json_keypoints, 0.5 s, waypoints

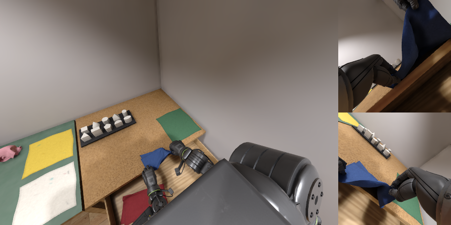R 338 -214 897, 26 0 -96, 96 0 26, 0, tips 14 34 103, 17 45 105, 4 38 105, -11 38 102, -23 40 92. L 361 -72 797, 70 -12 -71, -70 12 -71, 0, tips 12 -34 105, 18 -41 105, 3 -41 106, -11 -38 103, -23 -40 92. Base. Camera 118 -45 1496, 58 -38 -72, -55 -84 0
{"right": {"points": [306.2, -214.2, 1012.5, 328.1, -214.3, 894.1, 347.4, -214.2, 899.3], "thumb": [13.8, 34.2, 102.7], "index": [17.0, 44.7, 104.7], "middle": [3.7, 38.1, 105.2], "ring": [-10.8, 38.1, 102.3], "little": [-23.2, 40.2, 92.2]}, "left": {"points": [277.1, -57.6, 882.3, 353.6, -70.8, 790.2, 367.6, -73.2, 804.3], "thumb": [11.6, -34.0, 105.0], "index": [18.1, -41.1, 105.2], "middle": [3.4, -41.0, 106.1], "ring": [-10.7, -38.4, 102.6], "little": [-22.8, -40.0, 92.1]}, "base": [0.0, 0.0, 0.000]}

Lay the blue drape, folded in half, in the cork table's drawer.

{"right": {"points": [307.5, -296.1, 997.8, 329.4, -296.4, 879.4, 348.7, -296.3, 884.7], "thumb": [17.6, 64.3, 84.5], "index": [16.3, 26.8, 95.1], "middle": [4.6, 28.5, 99.0], "little": [-23.4, 41.1, 91.8]}, "left": {"points": [263.9, -97.0, 976.2, 328.9, -106.4, 875.2, 344.6, -108.6, 887.5], "thumb": [18.0, -72.1, 80.8], "index": [14.8, -19.4, 93.5], "middle": [4.5, -28.3, 98.4], "ring": [-10.6, -39.1, 102.5], "little": [-22.7, -40.0, 92.1]}}
